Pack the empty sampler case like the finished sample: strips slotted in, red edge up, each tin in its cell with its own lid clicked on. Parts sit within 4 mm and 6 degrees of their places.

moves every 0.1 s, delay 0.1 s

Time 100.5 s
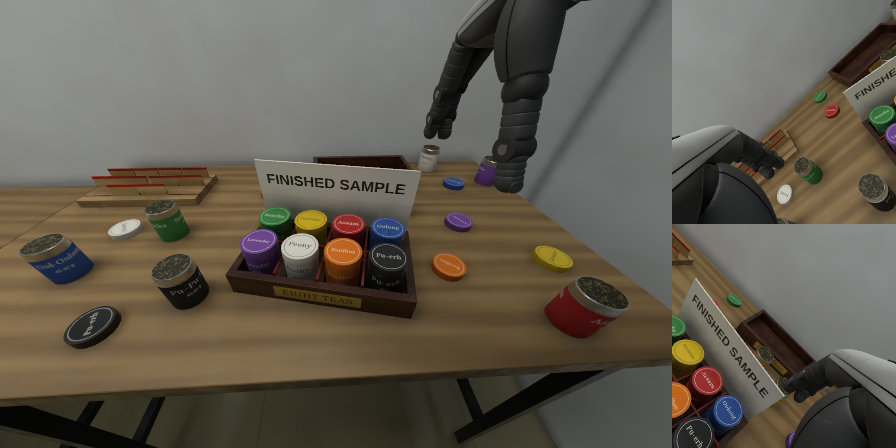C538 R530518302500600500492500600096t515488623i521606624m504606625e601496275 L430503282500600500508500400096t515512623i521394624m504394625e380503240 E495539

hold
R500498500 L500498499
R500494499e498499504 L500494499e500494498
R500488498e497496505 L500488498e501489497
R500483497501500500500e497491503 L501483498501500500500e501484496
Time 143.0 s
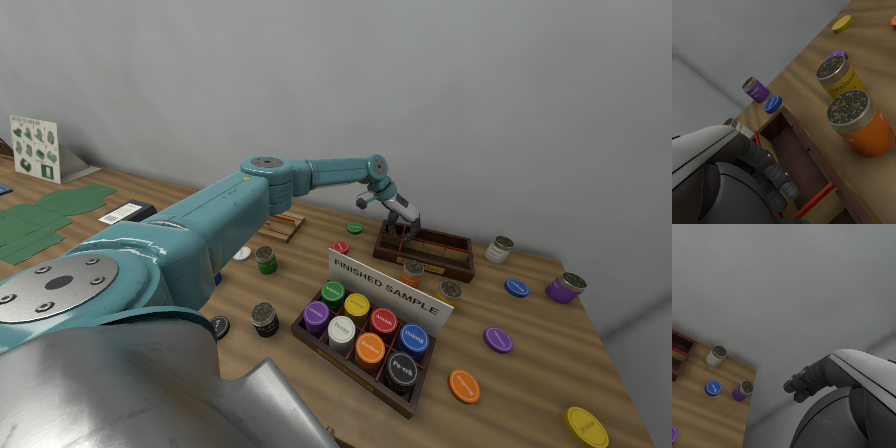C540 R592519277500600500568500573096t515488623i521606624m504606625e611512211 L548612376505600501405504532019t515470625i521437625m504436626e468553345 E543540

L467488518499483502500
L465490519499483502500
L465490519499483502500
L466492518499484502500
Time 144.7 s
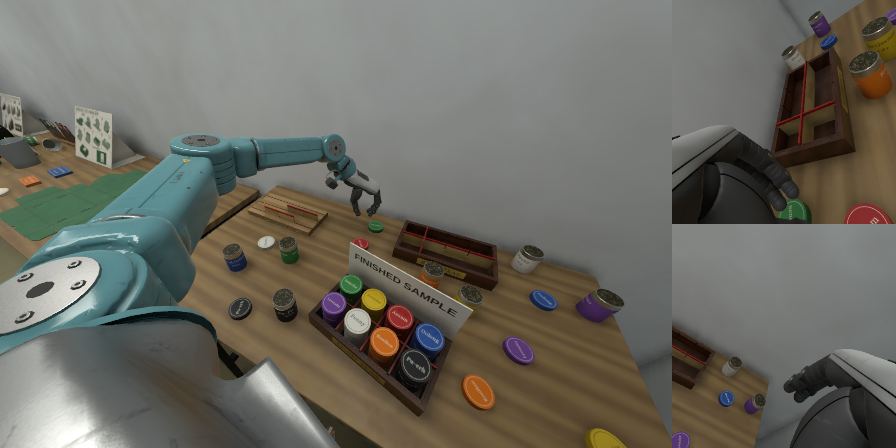C540 R592519277500600500568500573096t515488623i521606624m504606625e611512211 L523603390500600500401500488020t515470625i521436625m504436626e444544345 E543540

B497494516
hold
hold
hold
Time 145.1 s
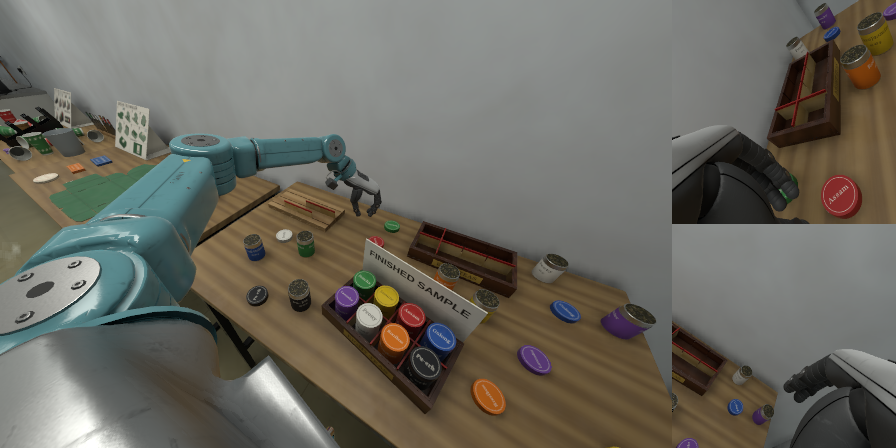C540 R592519277500600500568500573096t515488623i521606624m504606625e611512211 L523603389500600500401500488020t515471625i521436625m504436626e443544345 E543540

hold
L493501504500496500500
L484503509500492500500
L474505514500488500500
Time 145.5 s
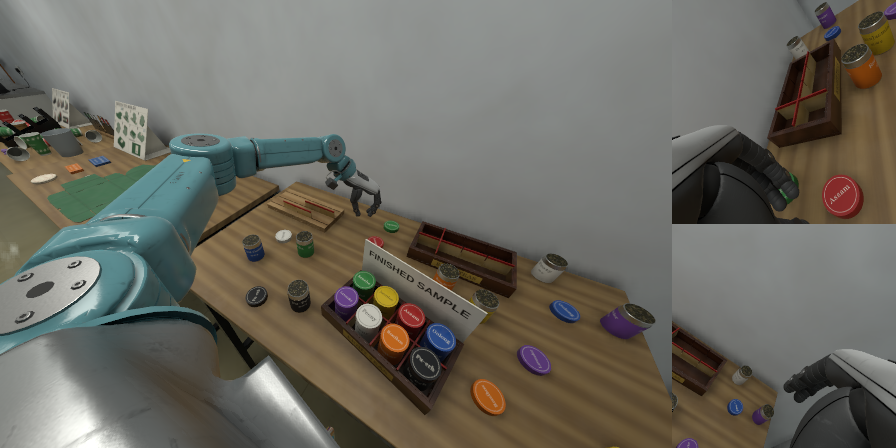C540 R592519277500600500568500573096t515488623i521606624m504606625e611512211 L521603391500600500401500484020t515471625i521436625m504436626e441544345 E543540

L469507517500485500500
L465507520500483500500
L464507521500483500500
L463507521500482500500
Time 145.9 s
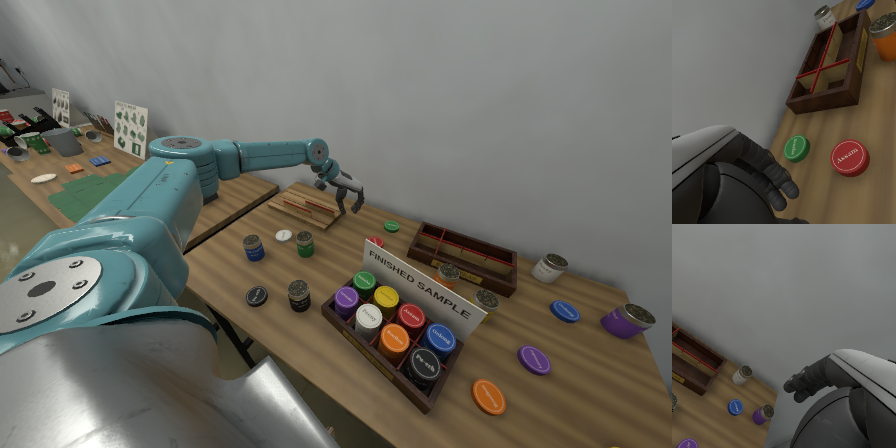C540 R592519277500600500568500573096t515488623i521606624m504606625e611512211 L508606398500600500407500463020t515471625i521436625m504436626e433545343 E543540

L463508521500482500500
L463507521500482500500e486498495
L463507521500482500500e488497495
L464507521501482500500
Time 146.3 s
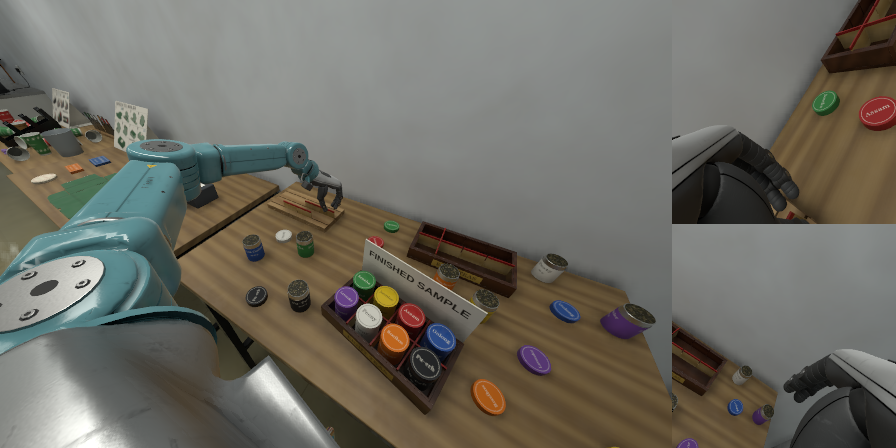C540 R592519277500600500568500573096t515488623i521606624m504606625e611512211 L492609407500600499420500441020t515471625i521436625m504436626e426544340 E543540

L464508520501482500500
L465507520500483501500
L467506519500484501500
L474505515500488500500
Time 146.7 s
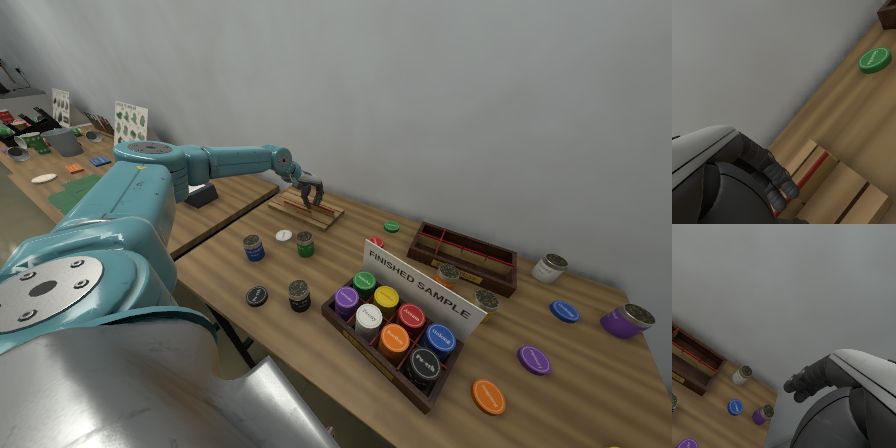C540 R592519277500600500568500573096t515488623i521606624m504606625e611512211 L479612414500600500435500424020t515471625i521436625m504436626e424545339 E543540

L482504510500491500500
L491502505
hold
hold
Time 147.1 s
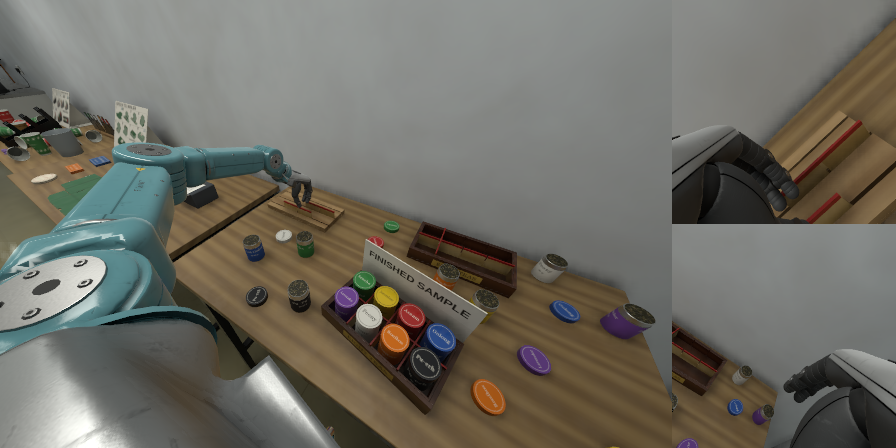C540 R592519277500600500568500573096t515488623i521606624m504606625e611512211 L471613419500600500446500416020t515471625i521436625m504436626e423546339 E543540

hold
L500503500
L500507500
L500509500
L500509500
